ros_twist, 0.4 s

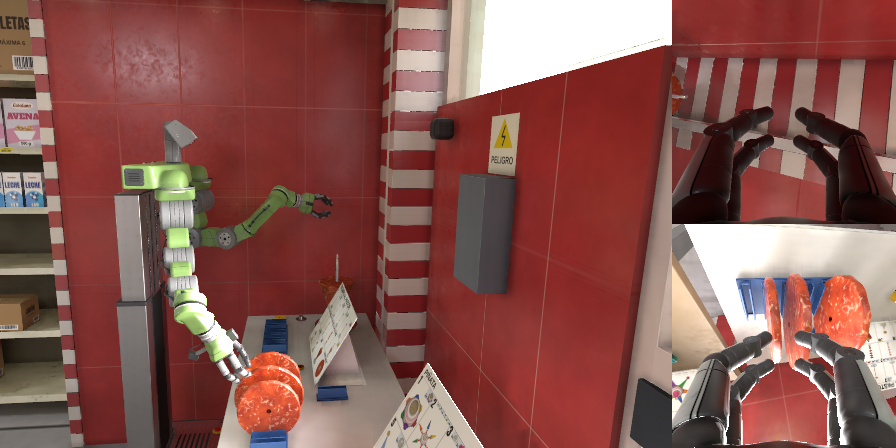R 351 -636 228, 49 20 -85, -10 98 18, 24, tips 18 -20 147, 18 20 147, -18 20 146, -18 -20 146. L 667 169 590, 87 43 -26, 23 11 97, 23, tips 19 19 146, 18 -20 147, -18 -20 147, -18 20 147. Base. Camera 484 -1811 864, 11 98 -17, 99 -11 1

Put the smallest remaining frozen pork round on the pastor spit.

right_twist: {linear: {x: 0.012, y: -0.002, z: -0.019}, angular: {x: 0.00, y: 0.00, z: 0.00}}
right_gripper: {position: 0.024}
right_thumb: {thumb_x: 0.000, thumb_y: 0.000, thumb_z: 0.000}
right_index: {index_x: 0.000, index_y: 0.000, index_z: 0.000}
right_middle: {middle_x: 0.000, middle_y: 0.000, middle_z: 0.000}
right_ring: {ring_x: 0.000, ring_y: 0.000, ring_z: 0.000}
left_twist: {linear: {x: 0.000, y: 0.000, z: 0.000}, angular: {x: 0.00, y: 0.00, z: 0.00}}
left_gripper: {position: 0.023}
left_thumb: {thumb_x: 0.000, thumb_y: 0.000, thumb_z: 0.000}
left_index: {index_x: 0.000, index_y: 0.000, index_z: 0.000}
left_middle: {middle_x: 0.000, middle_y: 0.000, middle_z: 0.000}
left_ring: {ring_x: 0.000, ring_y: 0.000, ring_z: 0.000}
cmd_vel: {linear: {x: 0.000, y: 0.000}, angular: {z: 0.000}}
